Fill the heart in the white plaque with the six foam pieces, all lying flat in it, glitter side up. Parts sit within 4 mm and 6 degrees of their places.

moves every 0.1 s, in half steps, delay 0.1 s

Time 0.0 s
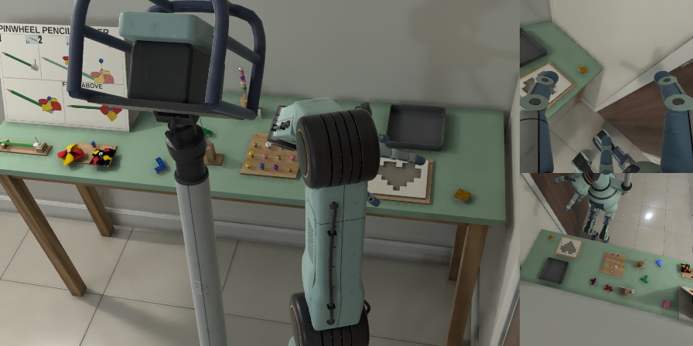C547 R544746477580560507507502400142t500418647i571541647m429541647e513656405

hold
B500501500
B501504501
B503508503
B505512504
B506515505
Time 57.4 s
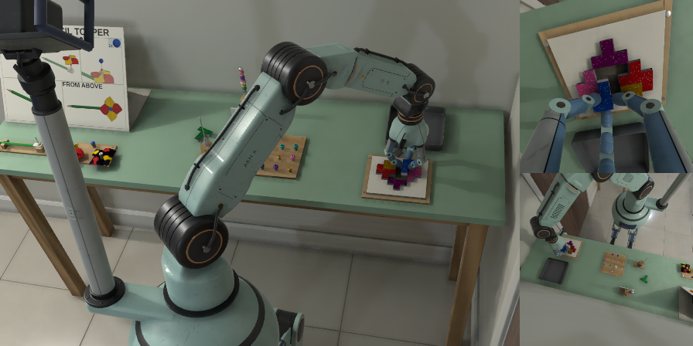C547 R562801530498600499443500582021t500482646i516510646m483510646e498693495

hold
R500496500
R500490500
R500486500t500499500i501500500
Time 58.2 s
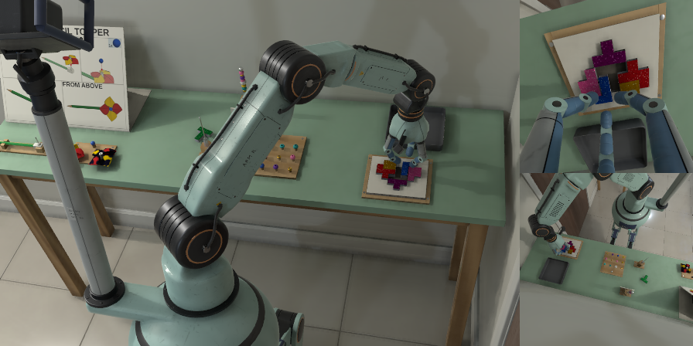C547 R562798530498600499443500582027t500478646i519511646m481511646e498691495

hold
R500496500
R497482500501500499500
R489468503506494492500t500495500i504502500m496503500
R464462509512482475500
R439464517518470461500
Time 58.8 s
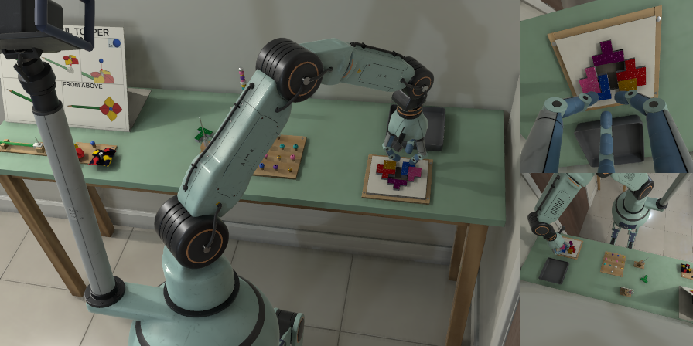C547 R561795530501600501442500581029t500477646i520511646m480511646e495688493

R412470527522458451500
R395480535519450451500
R385488542511446465500
R385496547500446483500
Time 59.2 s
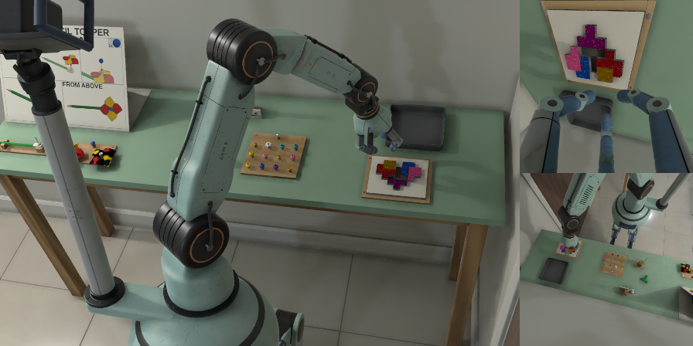C547 R545788537531593519422513561037t500473646i523513646m477514646e473671488

R389500549495446491500
R389502552492448494500
R387502553492448497500
R389502554492448500500
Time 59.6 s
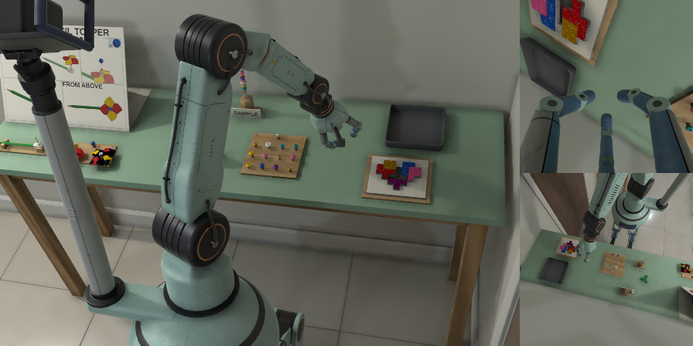C547 R520788548530591530406523525037t500473646i523513646m477514646e462666486

R389500554493448498500
R386500554496448496500
R386500552497448494500
R387500550497448494500
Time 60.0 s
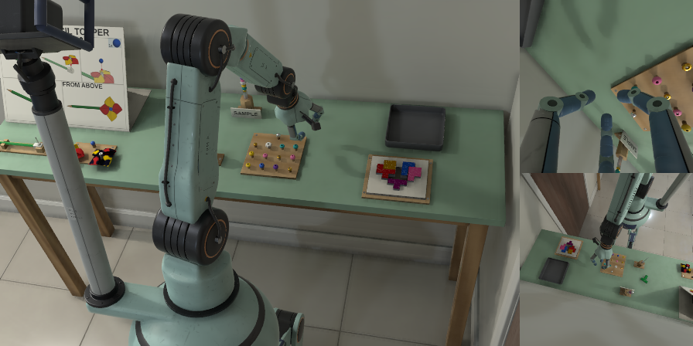C547 R496788559520591535405527486037t500473646i523513646m477514646e455665487

R384500550497448494500
R383500546499450496500
R382500542500448494500
R382500539500450494500
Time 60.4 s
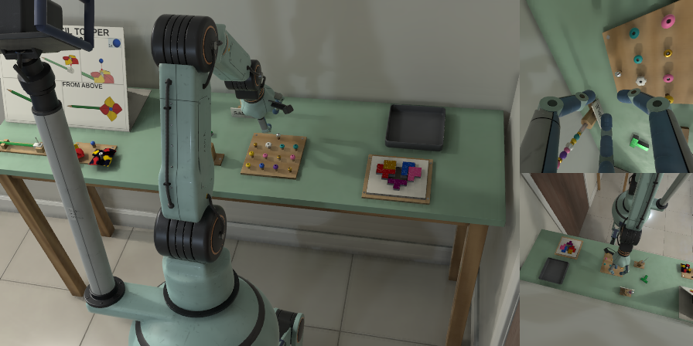C547 R471788570511591539418531451037t500473646i523513646m477514646e450665489

R379502536493456498500
R379510530480466502500
R382524525462480504500
R395536521450490503500
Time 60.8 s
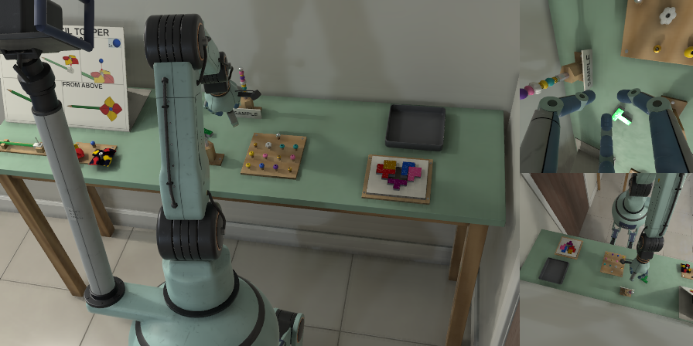C547 R445788577501594535440528426037t500473646i523513646m477514646e445667494

R423544516453496501500
R452542510463500499500
R479528504479500498500
R493516501
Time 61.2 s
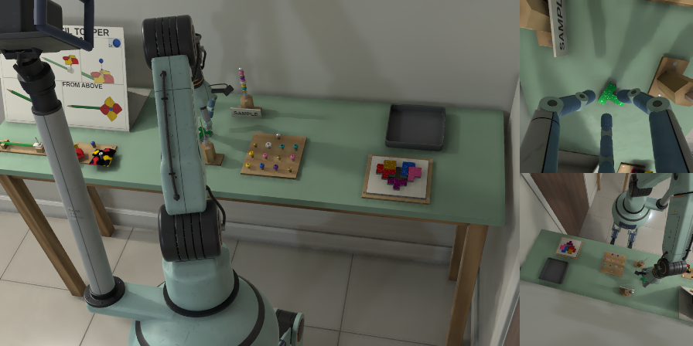C547 R428797580500600503443502418037t500473646i523513646m477514646e438679511

hold
hold
R500502500
R501512499500502500500
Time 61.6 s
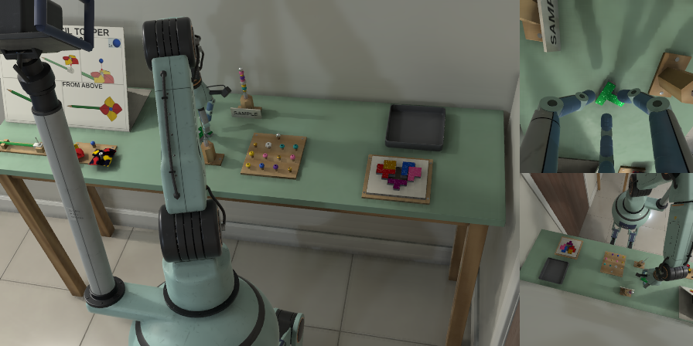C547 R427799580500600500443500418037t500473646i523513646m477514646e437681513

R501524496500504500500
R500526497
R500520500
R500514500
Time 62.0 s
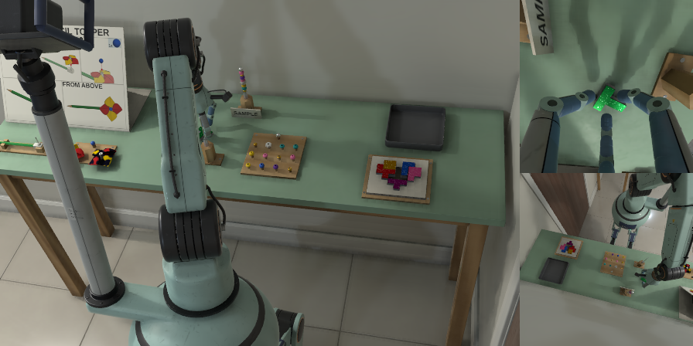C547 R427803579500600500441500419037t500473646i523513646m477514646e437683514

R500510500
hold
hold
Rt500505500i496498500m504497500
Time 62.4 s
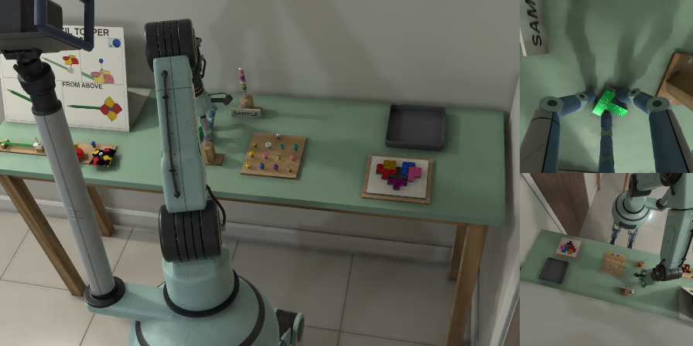C547 R427805579500600500441500419037t500473646i523513646m477514646e437684515

Rt500510500m508495500
Rt500506500i496498500
Rt500504500i496498500m503498500
Rt500499500i496498500m502499500
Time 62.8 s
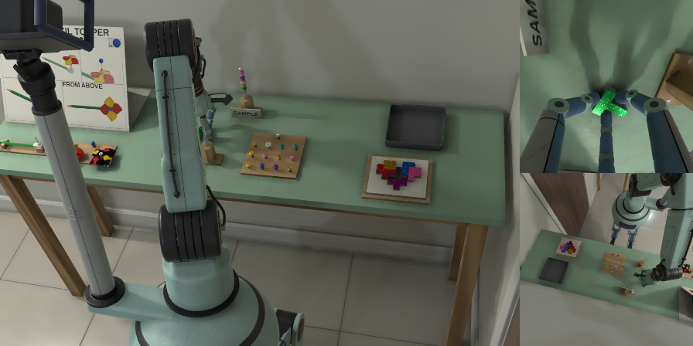C547 R427805579500600500442500419025t500480646i520511646m483510646e437684515

Ri496498500m499500500
Rt500501500i500500499m501499500
R500496500
R500488500i501500500
